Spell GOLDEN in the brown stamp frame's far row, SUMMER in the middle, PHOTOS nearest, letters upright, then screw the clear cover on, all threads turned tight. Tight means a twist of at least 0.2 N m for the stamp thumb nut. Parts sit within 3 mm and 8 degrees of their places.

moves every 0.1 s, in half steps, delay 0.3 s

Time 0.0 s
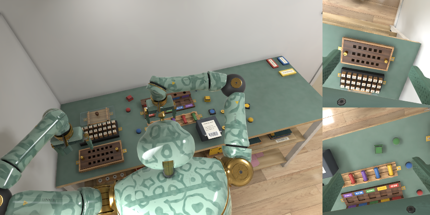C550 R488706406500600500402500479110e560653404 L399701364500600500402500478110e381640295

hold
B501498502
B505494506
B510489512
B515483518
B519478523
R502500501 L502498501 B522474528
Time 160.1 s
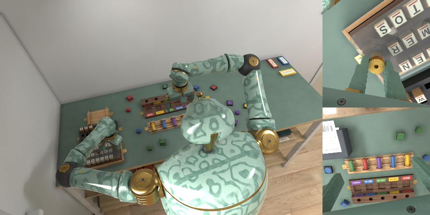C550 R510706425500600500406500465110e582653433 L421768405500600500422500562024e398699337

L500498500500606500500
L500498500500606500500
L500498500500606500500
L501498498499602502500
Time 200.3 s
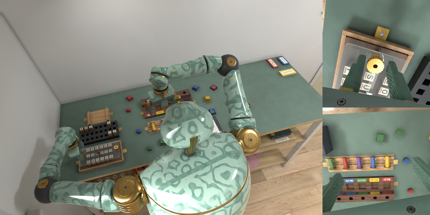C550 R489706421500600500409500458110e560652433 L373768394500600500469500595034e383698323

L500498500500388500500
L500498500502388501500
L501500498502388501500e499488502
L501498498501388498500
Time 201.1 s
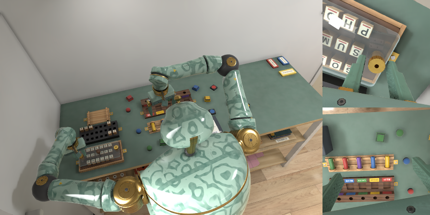C550 R489706421500600500409500458110e560653433 L373768394500600500409500459034e382694324

L501498498501388498500
L500498500501388498500
L500500500500388500500
L502500501500412500500
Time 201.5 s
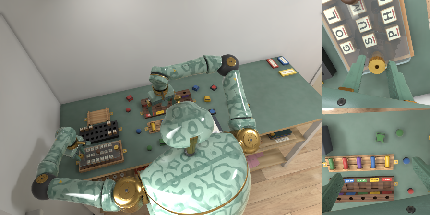C550 R489706421500600500409500458110e560652433 L373768394499600500469500405034e382693324

L503498499500456500500
hold
hold
L500500500502500501481
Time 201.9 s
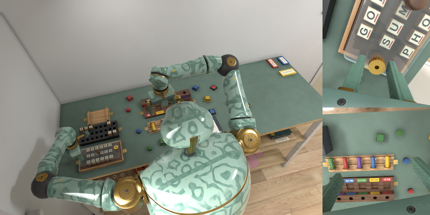C550 R489706421500600500409500458110e560652433 L373768394500600500544500410034e383691325

hold
hold
hold
L501498498500524500500
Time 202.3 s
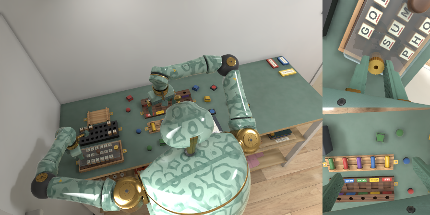C550 R489706421500600500409500458110e560652433 L373768394500600500549501413024e383691325

L501498498500566500500e500498500
L500498500499596502500
L500498500499606502500
L500498500500606500500
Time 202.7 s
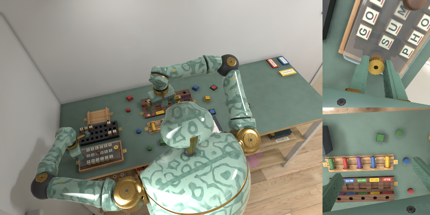C550 R489706421500600500409500458110e560652433 L373768394500600501543501410024e383691324

L500498500500606500500
L500498500499606502500
L500498500499606502500
L500498500499606502500
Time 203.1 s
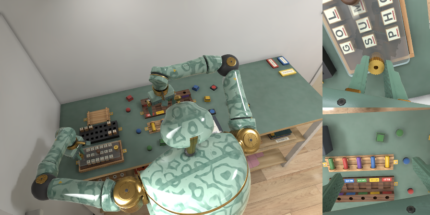C550 R489706421500600500409500458110e560652433 L373768394500600500461500408024e382692324

L500498500500606500500e500502500
L502498501500590500500
L502498501499562502500
L502498501500544500500
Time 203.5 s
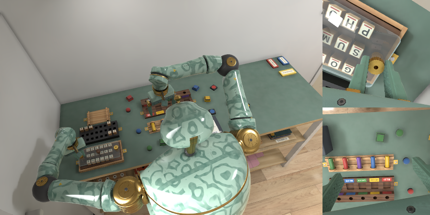C550 R489706421500600500409500458110e560652433 L373768393500600500411500454024e382695323

L502498501500536500500
L502498501500534500500
L502498501500536500500
L502498501500550500500
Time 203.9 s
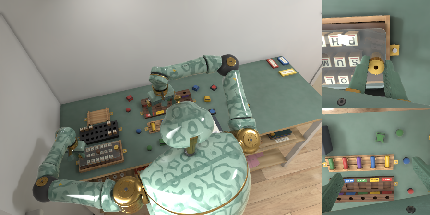C550 R489706421500600500409500458110e560652433 L373768393500600500400500507024e382695323

L503498502500578500500
L503498502500598500500
L502498501500606500500
L503498499500606500500e500502496
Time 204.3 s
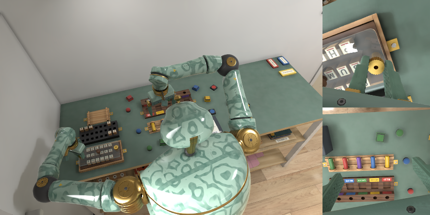C550 R489706421500600500409500458110e560652433 L373768393500600500409500540023e382696323

L503498499500606500500
L503498499500606500500
L503498499500606500500
L503498499500596500500
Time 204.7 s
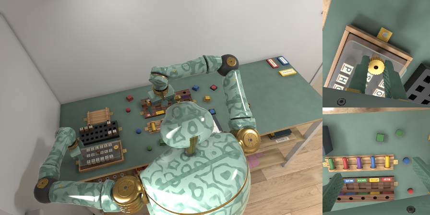C550 R489706421500600500409500458110e560652433 L373768394500600500463500593023e383698323

L503498499500576500500
L503498499500562500500
L503498499500556500500
L503498499500556500500e499496502
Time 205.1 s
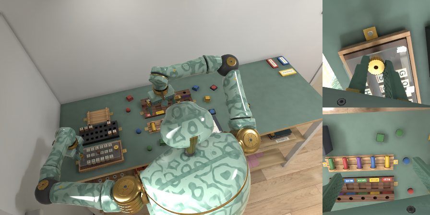C550 R489706421500600500409500458110e560652433 L373768394500600500534500594023e383699322

L501498498500556500500
L501498498500484500500
L501498498500460500500
hold
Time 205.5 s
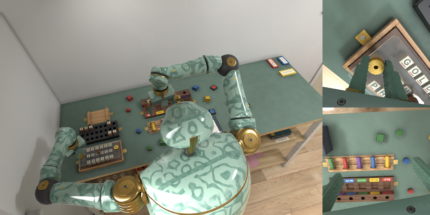C550 R489706421500600500409500458110e560653433 L373768394500600500566500575023e383700322

hold
hold
L500498500500518500500
L500498500500534500500
L501498498500528500500
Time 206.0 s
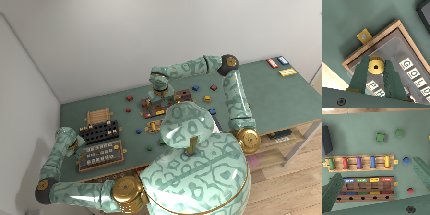C550 R489706421500600500409500458110e560653433 L373768394500600500561500579023e383700322

hold
L501498498
hold
L501498498500502500517
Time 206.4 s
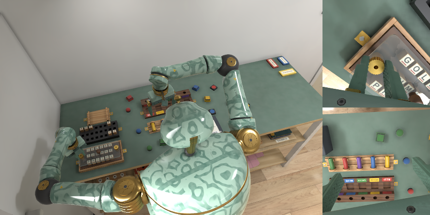C550 R489706421500600500409500458110e560653433 L373768394500600500572500569024e383700322

L501498498500500500500
L501498498500498500500
hold
L500494500
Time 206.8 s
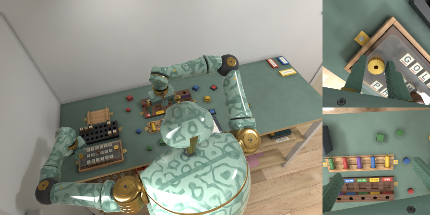C550 R489706421500600500409500458110e560653433 L373768394500600500573500569041e383700322

L500470500
L503444499500498500519
L504430498
L505426496500500500500
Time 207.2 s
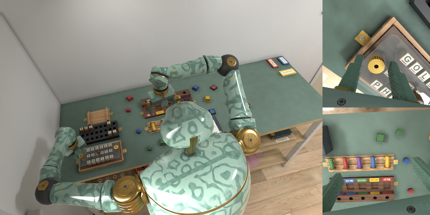C550 R489706421500600500409500458110e560653433 L373767394500600500572500569041e383700322

L509424492
L516424488
L520426481
L525430477
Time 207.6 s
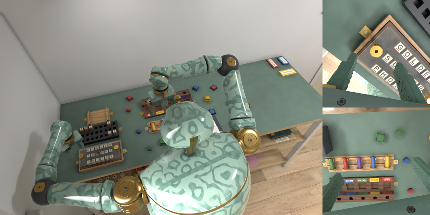C550 R489706421500600500409500458110e560653433 L374752393500600500572500570060e382696321

L524444479
L519460483
L510478490
hold
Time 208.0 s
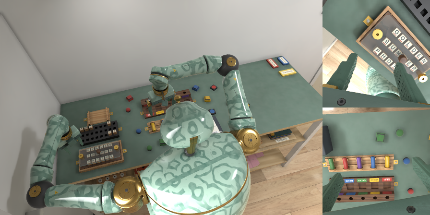C550 R489706421500600500409500458110e560653433 L378737389499600501572500570060e382691317

hold
hold
hold
hold
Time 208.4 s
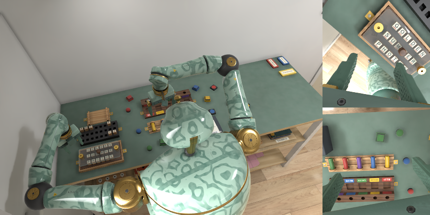C550 R489706421500600500409500458110e560653433 L380733387499600500572500570060e382689315

hold
hold
hold
hold
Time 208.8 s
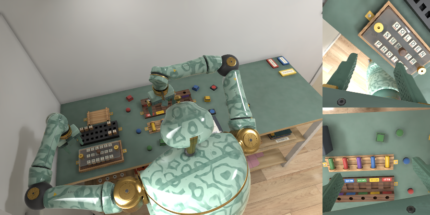C550 R489706421500600500409500458110e560653433 L380733387500600500572500570060e382689315

hold
hold
hold
hold
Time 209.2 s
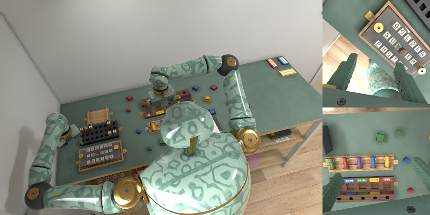C550 R489706421500600500409500458110e560653433 L380733387500600500572500570060e382689315

done
